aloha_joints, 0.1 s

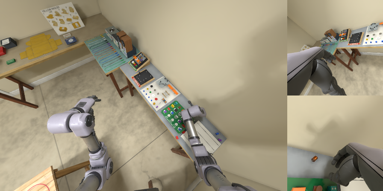R joints 0 15 80 -24 -77 91, 406 -488 96, 3 -2 -100, 8 -100 2, 21, tips 15 29 124, 22 65 125, 5 65 125, -11 40 66, -27 38 59. L joints 8 -1 139 2 -106 -9, 428 264 373, 6 6 -100, -99 15 -5, 96, tips 15 12 123, 26 -105 124, 5 -106 125, -16 -106 122, -40 -102 103. Torso joints 738. Base. Head -6 64. Camera 221 -6 930, 43 -4 -90, -10 -100 0
[0.137, -0.015, 2.422, 0.033, -1.857, -0.158, 1.00, 0.015, 0.012, 0.123, 0.026, -0.105, 0.124, 0.005, -0.106, 0.125, -0.016, -0.106, 0.122, -0.040, -0.102, 0.103, 0.008, 0.257, 1.393, -0.421, -1.338, 1.589, 0.22, 0.015, 0.029, 0.124, 0.022, 0.065, 0.125, 0.005, 0.065, 0.125, -0.011, 0.040, 0.066, -0.027, 0.038, 0.059, 0.738, 0.000, 0.000, 0.000, -0.099, 1.122]

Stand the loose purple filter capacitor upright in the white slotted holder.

[0.138, -0.014, 2.422, 0.032, -1.856, -0.160, 1.00, 0.015, 0.012, 0.123, 0.026, -0.105, 0.124, 0.005, -0.106, 0.125, -0.016, -0.106, 0.122, -0.040, -0.102, 0.103, -0.024, 0.310, 1.401, -0.359, -1.375, 1.665, 0.22, 0.015, 0.029, 0.124, 0.022, 0.065, 0.125, 0.005, 0.065, 0.125, -0.011, 0.040, 0.066, -0.027, 0.038, 0.059, 0.738, 0.000, 0.000, 0.000, -0.099, 1.122]
